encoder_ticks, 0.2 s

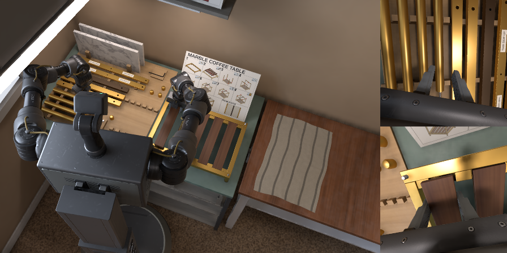R joints 75 11 -114 48 -53 10 -36, 629 -181 86, 4 12 -99, -19 -97 -12, 49. L joints 75 26 -104 65 -67 -21 16, 620 331 123, 18 24 -95, 90 -42 6, 35. Torso joints 869. Base. Camera -461 -336 1849, 49 3 -87, 16 -99 5
2899,2176,745,2595,1444,2157,1636,49,2902,2347,866,2792,1286,1806,2226,35,869,0,0,2048

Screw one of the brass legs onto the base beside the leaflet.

2900,2176,745,2594,1443,2159,1636,39,2879,2286,844,2596,1261,1815,2239,35,869,0,0,2048
